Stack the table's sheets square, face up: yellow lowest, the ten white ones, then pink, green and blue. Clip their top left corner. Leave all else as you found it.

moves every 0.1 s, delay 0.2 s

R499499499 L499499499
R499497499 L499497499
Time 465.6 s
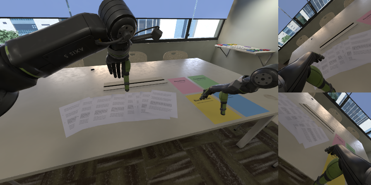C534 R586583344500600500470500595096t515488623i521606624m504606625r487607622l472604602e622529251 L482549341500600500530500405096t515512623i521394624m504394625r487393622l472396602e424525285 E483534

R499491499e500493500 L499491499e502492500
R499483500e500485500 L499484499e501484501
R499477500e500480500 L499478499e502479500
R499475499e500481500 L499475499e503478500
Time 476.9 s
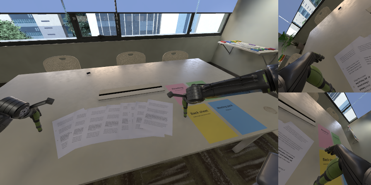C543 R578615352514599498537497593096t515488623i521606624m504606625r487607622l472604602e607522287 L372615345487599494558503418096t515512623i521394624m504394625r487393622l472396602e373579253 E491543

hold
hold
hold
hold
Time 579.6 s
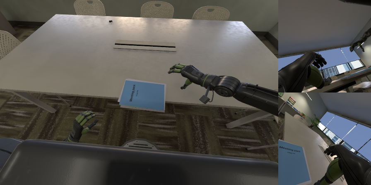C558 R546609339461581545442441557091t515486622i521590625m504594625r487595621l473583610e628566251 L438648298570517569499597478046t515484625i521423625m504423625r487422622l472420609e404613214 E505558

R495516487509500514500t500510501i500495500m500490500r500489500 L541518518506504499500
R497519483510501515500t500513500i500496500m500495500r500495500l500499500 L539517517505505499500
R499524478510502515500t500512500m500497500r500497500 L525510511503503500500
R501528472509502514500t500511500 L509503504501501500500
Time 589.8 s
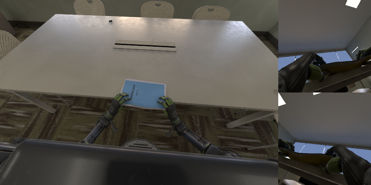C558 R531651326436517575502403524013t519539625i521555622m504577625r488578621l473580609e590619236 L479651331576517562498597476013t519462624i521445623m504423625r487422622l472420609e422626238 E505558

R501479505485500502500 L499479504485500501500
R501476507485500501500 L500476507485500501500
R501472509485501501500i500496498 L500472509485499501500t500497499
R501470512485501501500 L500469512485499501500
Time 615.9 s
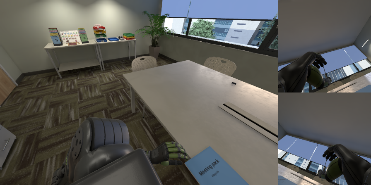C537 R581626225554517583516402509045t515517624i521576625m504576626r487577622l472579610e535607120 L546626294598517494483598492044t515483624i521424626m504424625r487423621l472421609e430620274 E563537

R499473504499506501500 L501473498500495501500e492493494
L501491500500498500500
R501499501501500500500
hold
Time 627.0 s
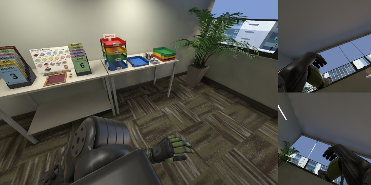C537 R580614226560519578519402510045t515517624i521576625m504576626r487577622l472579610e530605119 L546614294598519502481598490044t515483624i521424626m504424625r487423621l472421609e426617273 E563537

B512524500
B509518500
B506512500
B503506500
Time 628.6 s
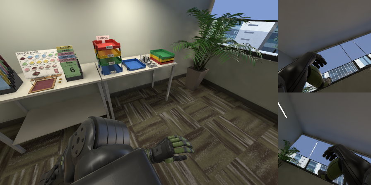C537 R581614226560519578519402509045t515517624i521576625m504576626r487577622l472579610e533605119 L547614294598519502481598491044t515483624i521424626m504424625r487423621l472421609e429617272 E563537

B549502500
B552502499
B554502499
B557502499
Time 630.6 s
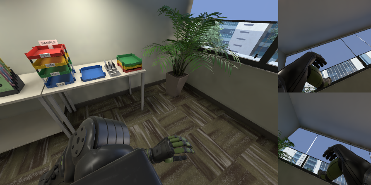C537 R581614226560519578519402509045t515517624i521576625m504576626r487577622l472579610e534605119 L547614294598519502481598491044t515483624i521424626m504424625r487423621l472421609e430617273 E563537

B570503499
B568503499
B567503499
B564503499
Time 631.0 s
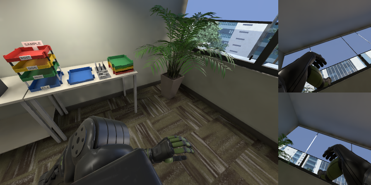C537 R580614226560519578519402509045t515517624i521576625m504576626r487577622l472579610e534605120 L546614294598519502481598491044t515483624i521424626m504424625r487423621l472421609e429617273 E563537

B561503499
B559502499
B556502499
B554502499
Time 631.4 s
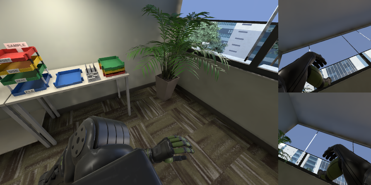C537 R580614226560519578519402509045t515517624i521576625m504576626r487577622l472579610e533605119 L546614294598519502481598490044t515483624i521424626m504424625r487423621l472421609e428617272 E563537

B551502499
B547502499
B543502499
B540502499
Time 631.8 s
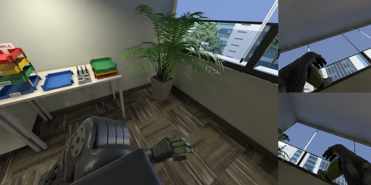C537 R580614226560519578519402509045t515517624i521576625m504576626r487577622l472579610e532605119 L546614294598519502481598490044t515483624i521424626m504424625r487423621l472421609e428617272 E563537

B536502500
B532502500
B528501499
B525501499
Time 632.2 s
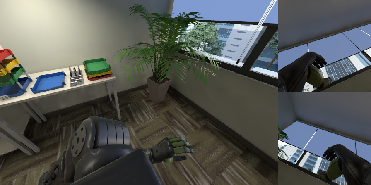C537 R580614226560519578519402509045t515517624i521576625m504576626r487577622l472579610e531605118 L546614294598519502481598491044t515483624i521424626m504424625r487423621l472421609e427617272 E563537

B520501500
B516501500
B511500500
B507500500
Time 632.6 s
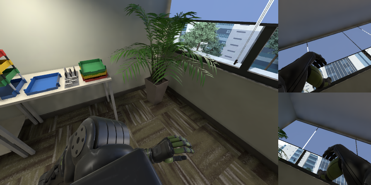C537 R580614226560519578519402509045t515517624i521576625m504576626r487577622l472579610e530605118 L546614294598519502481598490044t515483624i521424626m504424625r487423621l472421609e426617271 E563537

hold
B503501498
B507502496
B512502493
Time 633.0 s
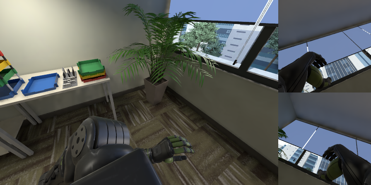C537 R580614226560519578519402509045t515517624i521576625m504576626r487577622l472579610e530605118 L546614294598519502481598491044t515483624i521424626m504424625r487423621l472421609e426617271 E563537

B518503489
B523504486
B528505484
B532506481
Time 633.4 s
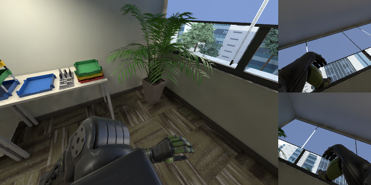C537 R581614227560519578519402509045t515517624i521576625m504576626r487577622l472579610e532605119 L547614294598519502482598491044t515483624i521424626m504424625r487423621l472421609e429617273 E563537

B537507478
B541507476
B545507473
B549508471
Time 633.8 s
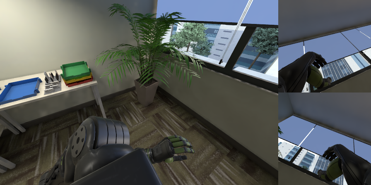C537 R581614226560519578518402509045t515517624i521576625m504576626r487577622l472579610e532605119 L547614294598519502482598491044t515483624i521424626m504424625r487423621l472421609e429617274 E563537

B552509469
B556509467
B559509465
B562510463
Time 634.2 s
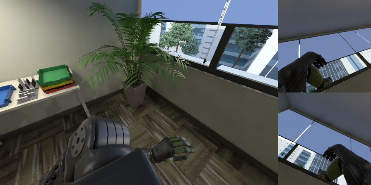C537 R581614226560519578519402509045t515517624i521576625m504576626r487577622l472579610e532605120 L547614294598519502481598491044t515483624i521424626m504424625r487423621l472421609e430617274 E563537

B565510461
B567510460
B568511460
B569511459
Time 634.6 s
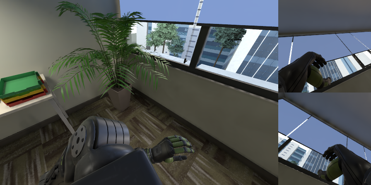C537 R581614226560519578519402509045t515517624i521576625m504576626r487577622l472579610e532605119 L547614294598519502481598490044t515483624i521424626m504424625r487423621l472421609e430617274 E563537

B571511457
B572511457
B573511457
B573511457
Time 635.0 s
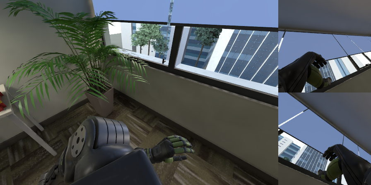C537 R581614226560519578518402509045t515517624i521576625m504576626r487577622l472579610e532605119 L547614294598519502481598491044t515483624i521424626m504424625r487423621l472421609e431617275 E563537

B572511457
B571511458
B569511459
B568511459
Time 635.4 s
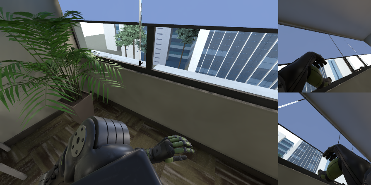C537 R581614226560519578519402509045t515517624i521576625m504576626r487577622l472579610e532605119 L547614294598519502481598490044t515483624i521424626m504424625r487423621l472421609e430617274 E563537

B567510460
B565510462
B562510463
B559510465
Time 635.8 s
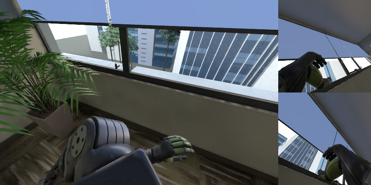C537 R581614226560519578518402509045t515517624i521576625m504576626r487577622l472579610e532605119 L547614294598519502482598490044t515483624i521424626m504424625r487423621l472421609e430617274 E563537

B557509466
B553508468
B549508471
B545508473
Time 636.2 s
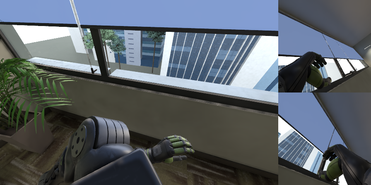C537 R580614226560519578519402510045t515517624i521576625m504576626r487577622l472579610e531605118 L547614294598519502481598490044t515483624i521424626m504424625r487423621l472421609e429617273 E563537

B541507475
B538506478
B533506481
B528505483
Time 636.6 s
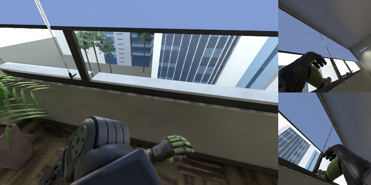C537 R580614226560519578519402509045t515517624i521576625m504576626r487577622l472579610e531605118 L546614294598519502481598490044t515483624i521424626m504424625r487423621l472421609e428617272 E563537

B523504486
B518504489
B513503492
B508502495
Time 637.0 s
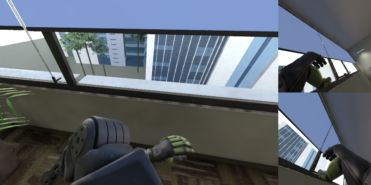C537 R580614226560519578519402509045t515517624i521576625m504576626r487577622l472579610e530605118 L546614294598519502481598490044t515483624i521424626m504424625r487423621l472421609e426617271 E563537

hold
hold
hold
hold
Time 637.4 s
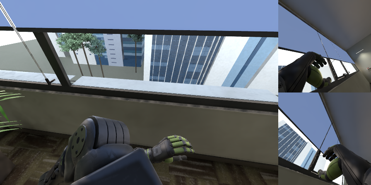C537 R580614226560519578519402509045t515517624i521576625m504576626r487577622l472579610e530605117 L546614294598519502481598490044t515483624i521424626m504424625r487423621l472421609e425617270 E563537

hold
hold
E495500
E479501
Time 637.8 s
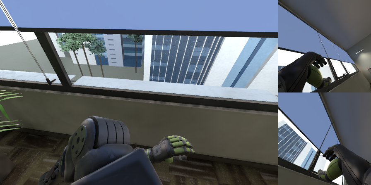C537 R581614226560519578519402509045t515517624i521576625m504576626r487577622l472579610e530605118 L547614294598519502481598491044t515483624i521424626m504424625r487423621l472421609e426617271 E563537

E453502
E424503
E395504
E371505
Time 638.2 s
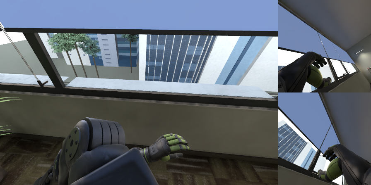C537 R580614236550519584517402511045t515517624i521576625m504576626r487577622l472579610e543605122 L538614299597519514483598488044t515483624i521424626m504424625r487423621l472421609e421617262 E556538

E352506
E340506
E335506
E336506
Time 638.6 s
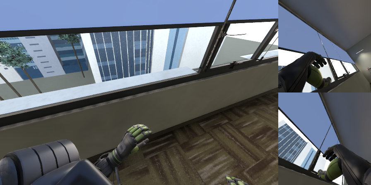C539 R562613279497519598508402519045t515517624i521576625m504576626r487577622l472579610e592605164 L493614310574519564492598481044t515483624i521424626m504424625r487423621l472421609e414616216 E523539

E343506
E357506
E378505
E403504
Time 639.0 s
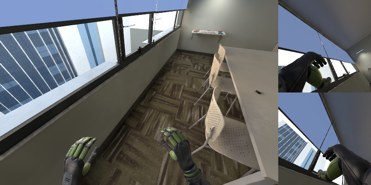C540 R512613309433519572494402520045t515517624i521576625m504576626r487577622l472579610e610604241 L440613287514519597506598480044t515483624i521424626m504424625r487423621l472421609e442616164 E483540

E433502
hold
hold
hold
